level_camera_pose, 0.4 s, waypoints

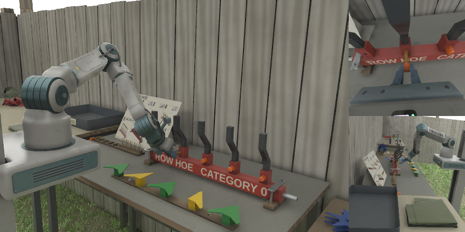R -1 452 1255, 46 71 54, 76 0 -65, 16. Base. Camera 552, 0 22 98, 100 -2 0
R500613564546571554576500435016 B500500500

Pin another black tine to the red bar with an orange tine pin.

R501613566546571554576500435000
